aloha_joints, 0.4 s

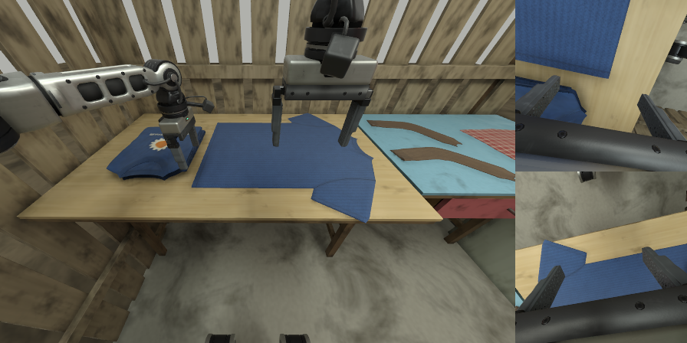R joints 147 21 -127 100 -40 77 -126, 393 -93 1072, 0 0 -100, 0 100 0, 110. L joints 99 32 -100 68 -79 88 -55, 552 207 928, -2 -3 -100, -100 1 2, 110. Torso joints 348. Base. Head 0 41. Camera 124 0 1229, 75 0 -66, 0 -100 0
[1.734, 0.563, -1.743, 1.195, -1.375, 1.540, -0.960, 1.00, 2.557, 0.372, -2.225, 1.742, -0.693, 1.343, -2.194, 1.00, 0.348, 0.000, 0.000, 0.000, 0.002, 0.721]

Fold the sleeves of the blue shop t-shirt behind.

[1.747, 0.547, -1.752, 1.192, -1.397, 1.544, -0.946, 1.00, 2.557, 0.372, -2.225, 1.742, -0.693, 1.343, -2.195, 1.00, 0.348, 0.000, 0.000, 0.000, 0.003, 0.721]
